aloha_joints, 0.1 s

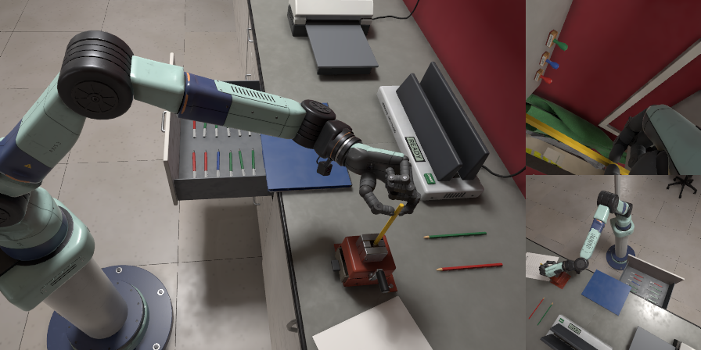R joints 43 45 0 65 74 -60 -148, 412 -650 528, -71 -70 -2, 69 -71 11, 0, tips 18 35 106, 19 53 108, 6 45 64, -10 42 57, -22 41 52. Camera 9 -635 1044, 49 33 -81, 63 -78 7
[0.744, 0.789, -0.002, 1.141, 1.289, -1.041, -2.587, 0.00, 0.018, 0.035, 0.106, 0.019, 0.053, 0.108, 0.006, 0.045, 0.064, -0.010, 0.042, 0.057, -0.022, 0.041, 0.052]

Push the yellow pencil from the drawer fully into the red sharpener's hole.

[0.748, 0.806, 0.001, 1.144, 1.291, -1.039, -2.582, 0.00, 0.019, 0.039, 0.104, 0.020, 0.050, 0.106, 0.006, 0.044, 0.065, -0.011, 0.042, 0.057, -0.021, 0.041, 0.052]
